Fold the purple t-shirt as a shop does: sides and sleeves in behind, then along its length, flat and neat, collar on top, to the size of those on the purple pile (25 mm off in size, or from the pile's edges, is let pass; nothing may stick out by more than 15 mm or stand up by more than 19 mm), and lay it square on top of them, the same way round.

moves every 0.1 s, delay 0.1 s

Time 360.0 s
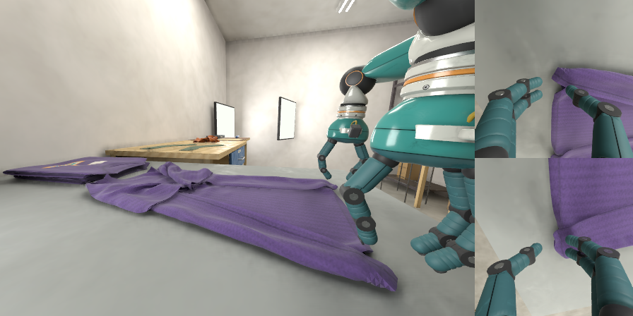C510 R568529355493600503407493535036t500473646i512526647m488526647e616449297 L544530289494600504407493536036t500527645i512474647m488474647e480445268 E472510

hold
R500501499 L500501499
R500503499 L500502499500501499500
R500505499 L499505498500502499500
R500507499499500500500 L499507497500503499500
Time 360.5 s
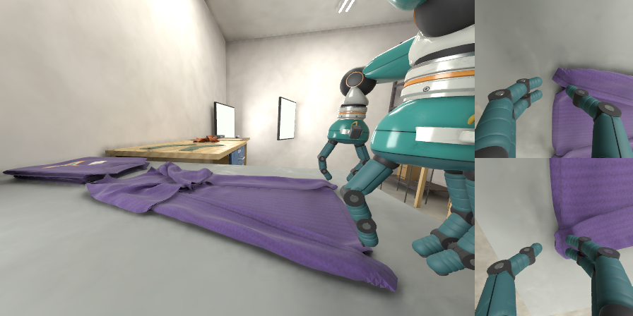C510 R569530355493600503407493535036t500473646i512526647m488526647e616449297 L544530289495600504407493537036t500527645i512474647m488474647e480445268 E472510

R501508499 L499508497500503499500
R501507499500500499500 L499508497499504499500
R501507499 L499508497499504499500
R500508499 L499508497500503499500
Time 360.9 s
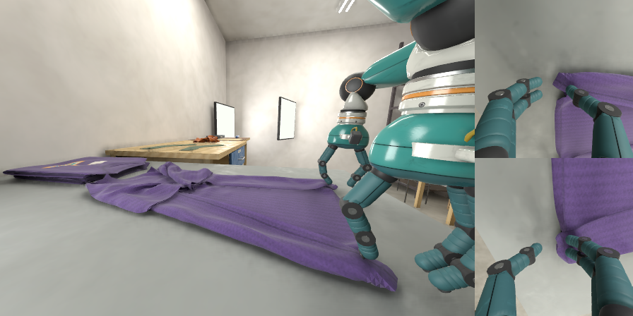C510 R569533354494600502407494535036t500473646i512526647m488526647e616450298 L543534287496600504409495542036t500527645i512474647m488474647e479446269 E472510

R501508499 L499508497500503499500
R501507499 L500508497500504499500
R501506499 L500506498
R500504500499500499500t500501500i500499500m500498500 L500504499499501500500i500501500m500501500
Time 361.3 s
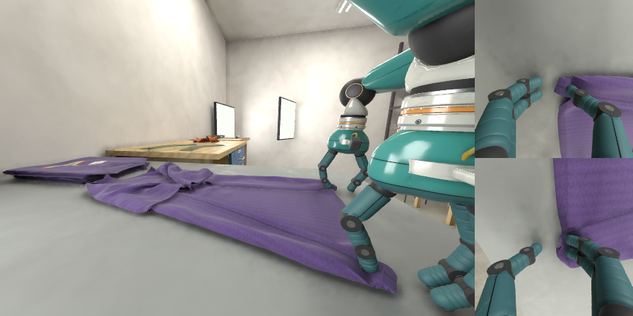C510 R569537354494600502407494535036t500473646i512526647m488526647e616450299 L543537286498600504411496546036t500527645i512474647m488474647e478448270 E472510

Rt500505499i500497499m500496499 L499502500t500496499i500504499m500504499
R499501501500500500500t500503500i500497500 L498501500t500497501i500503500m500503500
R498501501t500507498i500495499m500494498 L498501501t500496499i500504499m500504499
Rt500502500i500498500m500497500 L499500501t500488496i500510497m500510497
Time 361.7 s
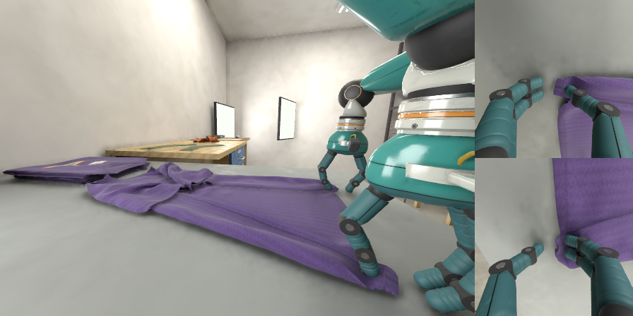C510 R569537354495600502407494535031t500476645i512524646m488523646e615451299 L542537286497600503412496546031t500525645i512477646m488477646e478448270 E472510

R498501501t500504499i500498500m500497500 L499501501t500498500i500502500m500502500
R498500501t500510497i500493498m500493498 L498501501t500495499i500504499m500503499
R498500501t500500501i500500501m500500501 L498500501t500502503i500499502m500499502
Rt500507498i500495499m500494499 L498500501t500497500i500503500m500503500
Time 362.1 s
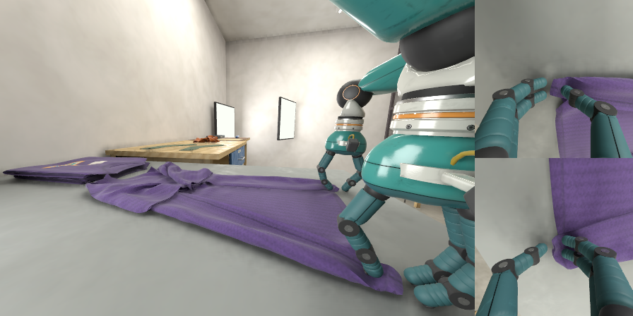C510 R568537354495600502407494535018t500483643i512519645m488518645e615451300 L542537287497600503411496546020t500519644i512482645m488482645e477448270 E472510

R498500501t500497502i500500501m500500501 Lt500487496i500511497m500511497
Rt500503500i500498500m500498500 L498500501t500500501i500501500m500501500
R498500501t500511496i500491497m500491497 L498500501t500494499i500505499m500505499
R498500501t500501501i500498501m500498501 L498500501t500487495i500510497m500510497
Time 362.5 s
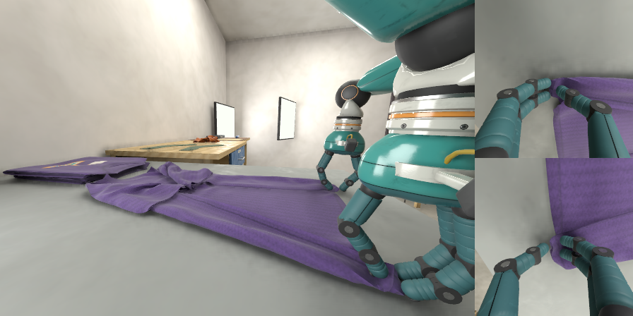C510 R567537355495600502407494535016t500484644i512517645m488516646e615451300 L541537287498600503411496546010t500513643i512487645m488487645e476448270 E472510

R498500501i500499502 L498500501t500478489i500517493m500517493
R498500501t500502500i500499500m500499500 L498500501t500478488i500518492m500518492
R496500501t500518492i500487495m500487495 L497500502t500480488i500516492m500519491
R496501501t500529483i500478489m500478489 L497500502t500481488i500513494m500520491
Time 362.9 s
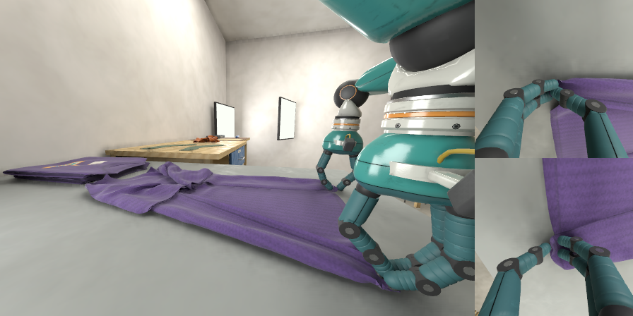C510 R566537355495600502407494535002t500492642i512511644m488510644e614452301 L540537288498600503412496546000t500503640i512499640m488492643e475448271 E472510

R497500501t500525484i500479490m500479490 L497500501t500481488
Rt500521487m500482491 Li500512494m500521490
Ri500483492 L500500500t500480488i500512494m500521490
Rm500484492
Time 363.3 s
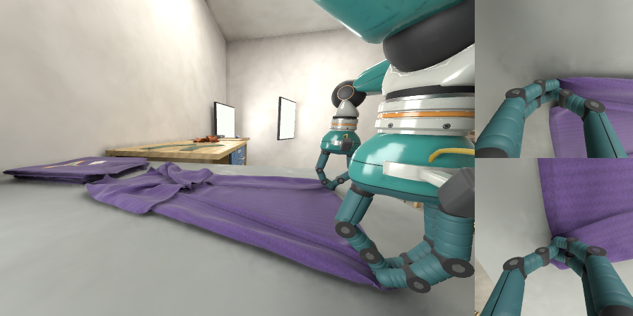C510 R565537355495600502407494535000t500499640i512506643m488504643e614452302 L539537288498600503411496546000t500502640i512500641m488492644e475448271 E472510

Ri500482491m500483491 Lt500480487i500513493m500522489
Rt500520487m500483491 Li500514493
Ri500481491 Lm500523488
Lt500480486
Rt500520486m500482491 Li500514492
R500500500t500521486 L500499501t500479486
R500498500 L501497501
R500495500500500499500i500480489m500482490 L501493501
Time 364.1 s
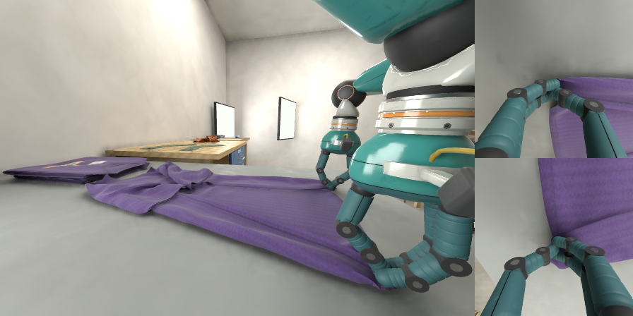C510 R565537355495600502407495535000t500499641i512506644m488504643e614452302 L539537288497600503412496546000t500502640i512501642m488492645e475448271 E472510

R499493499 L501490502500499500500
R499492498499500499500m500481490 L501490503
R499492497 L502491504500499500500
R498493497500500499500 L502492505500499499500m500523488
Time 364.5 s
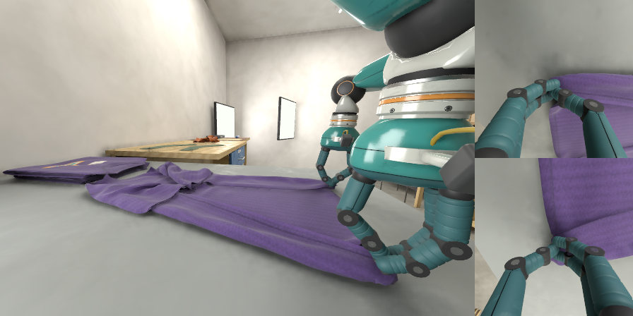C510 R565534355496600501406496535000t500499641i512506644m488504644e614451301 L540534289498600503411496546000t500501640i512501642m488492645e475446271 E472510

R498494496500500498500t500522485 L502492507500498498500
R497494495 L502493509
R497495493499501499500 L502494510500499499500
R497496492499501499500 L502496510500499499500
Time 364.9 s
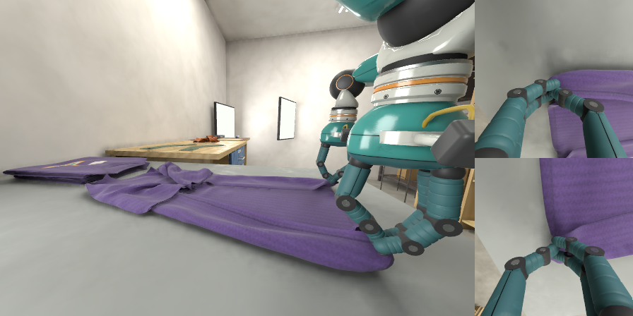C510 R564531353498600501406498535000t500499641i512506644m488504644e614451301 L540530292499600503410498544000t500502641i512501642m488492645e474445270 E472510

R497497493499500499500 L502497510500499498500
R498498495 L502499508
R499499496500500499500 L501499505500499499500
L501500502
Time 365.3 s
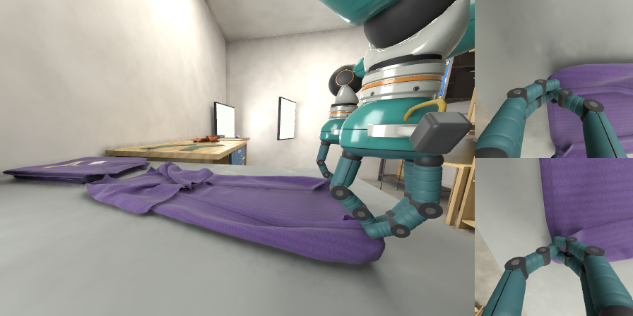C510 R563530350499600500407499536000t500499641i512506644m488504644e615450300 L541529296501600503410500543000t500502641i512501642m488492645e474447271 E472510

L500500501
hold
hold
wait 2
R500500499 L501500501501500500500
